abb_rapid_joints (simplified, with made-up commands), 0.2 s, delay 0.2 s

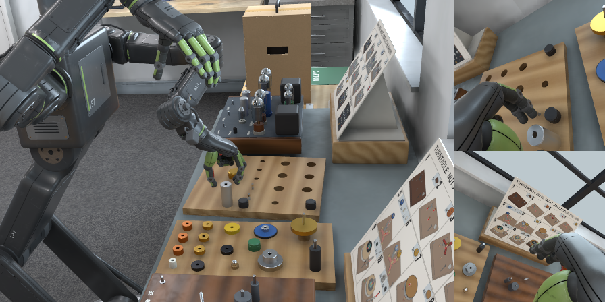R joints 131 65 -85 105 -92 104 -128, 422 -339 452, 0 0 -100, 97 -26 0, 96, tips 15 -12 123, 21 106 124, 4 106 125, -13 107 122, -28 104 102. L joints 87 -3 -103 96 54 -99 125, 429 -77 93, 1 0 -100, -92 -40 -1, 42, tips 15 -18 124, 24 -75 125, 6 -76 125, -10 -40 66, -21 -39 59. Torso joints 437. Base. Camera 650 -1253 735, -16 89 -42, 99 14 -7
T_ROB_R: MoveAbsJ [130.8,64.9,-84.9,105.5,-92.5,104.4,-128.4], v10, fine, tool0;
T_ROB_R: g_MoveTo 96.0;
T_ROB_R: Set_thumb [15.0,-12.0,123.1];
T_ROB_R: Set_index [21.1,105.6,124.2];
T_ROB_R: Set_middle [4.0,106.3,125.3];
T_ROB_R: Set_ring [-12.5,106.7,121.6];
T_ROB_R: Set_little [-28.1,104.4,102.2];
T_ROB_L: MoveAbsJ [86.5,-2.9,-102.8,96.4,54.0,-99.0,124.8], v10, fine, tool0;
T_ROB_L: g_MoveTo 42.3;
T_ROB_L: Set_thumb [14.5,-18.0,124.3];
T_ROB_L: Set_index [23.7,-75.0,125.2];
T_ROB_L: Set_middle [6.3,-75.7,125.1];
T_ROB_L: Set_ring [-9.9,-40.4,65.7];
T_ROB_L: Set_little [-21.4,-39.0,59.4];
Set_torso [437.2];
Set_base [0.0,0.0,0.0];

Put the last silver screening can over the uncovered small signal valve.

T_ROB_L: MoveAbsJ [80.6,-2.1,-100.8,95.5,48.1,-100.7,122.7], v150, fine, tool0;
T_ROB_L: g_MoveTo 42.4;
T_ROB_L: Set_thumb [14.5,-17.4,124.3];
T_ROB_L: Set_middle [6.0,-75.7,125.1];
T_ROB_L: Set_ring [-9.9,-40.4,65.5];
T_ROB_L: Set_little [-20.9,-39.1,59.2];
